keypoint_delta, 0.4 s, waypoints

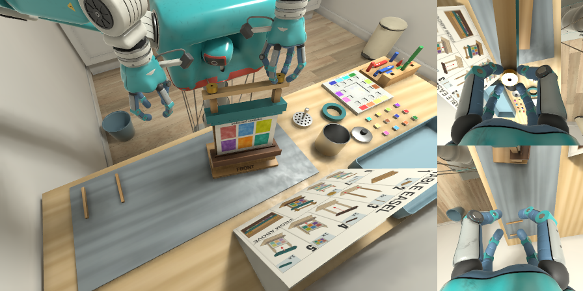R -152 340 332, 0 100 0, -53 0 -85, 40, tips 0 -27 123, 27 0 123, 0 27 123, -27 0 123. L 143 326 425, 4 98 -19, -79 15 59, 35, tips 0 24 123, 25 0 123, 0 -24 123, -25 0 123. Base. Camera 646, -2 83 55, 100 2 0

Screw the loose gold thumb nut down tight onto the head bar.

R500500500502500504497500496t500500500i500500500m500500500r500500500 L499500500487491454516508547t500500500i500500500m500500500r500500500 B500500500
